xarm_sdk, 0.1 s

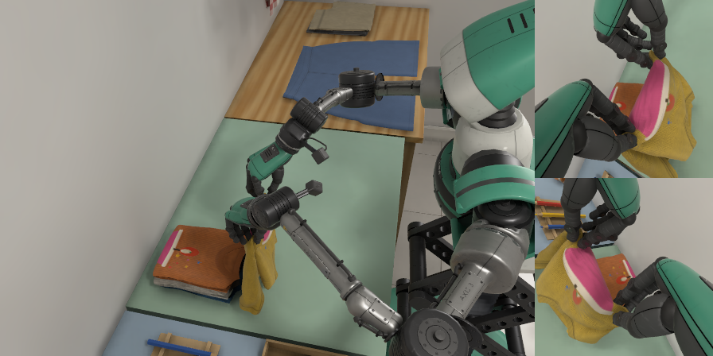R 514 89 243, 6 0 -100, 85 53 5, 2, tips 13 38 125, 22 54 126, 4 55 127, -13 47 121, -27 49 110. L 518 203 239, 5 -1 -100, -71 71 -4, 0, tips 15 -36 125, 20 -51 126, 5 -51 125, -13 -47 122, -28 -49 109. Base. Camera 312 877 1067, 18 -71 -68, -98 -19 -6
right.set_servo_cartesian([514.3, 89.3, 243.3, 177.2, 1.6, 122.1])
right.set_gripper_position(14)
right.move_thumb(12.6, 37.6, 125.2)
right.move_index(21.6, 53.8, 126.4)
right.move_middle(3.8, 54.6, 127.3)
right.move_ring(-12.6, 47.2, 121.4)
right.move_little(-27.2, 48.6, 109.7)
left.set_servo_cartesian([518.1, 203.5, 239.3, -177.6, 1.8, -135.0])
left.set_gripper_position(0)
left.move_thumb(15.1, -36.3, 125.4)
left.move_index(19.5, -50.9, 125.7)
left.move_middle(4.8, -51.1, 125.4)
left.move_ring(-12.8, -47.1, 122.0)
left.move_little(-27.9, -49.1, 109.2)
base.move(0.0, 0.0, 0.0)

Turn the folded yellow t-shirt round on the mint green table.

right.set_servo_cartesian([514.3, 89.2, 243.4, 177.3, 1.6, 122.1])
right.set_gripper_position(0)
right.move_thumb(19.2, 71.5, 109.8)
right.move_index(19.3, 34.1, 117.6)
right.move_middle(4.8, 41.6, 120.5)
right.move_ring(-12.6, 47.1, 121.4)
right.move_little(-27.1, 48.5, 109.7)
left.set_servo_cartesian([518.0, 203.5, 239.4, -177.6, 1.9, -135.0])
left.move_thumb(18.5, -70.2, 109.7)
left.move_index(19.5, -32.4, 117.7)
left.move_middle(4.9, -42.8, 121.2)
left.move_ring(-12.8, -47.0, 122.0)
left.move_little(-27.7, -49.3, 109.2)
base.move(0.0, 0.1, 0.0)
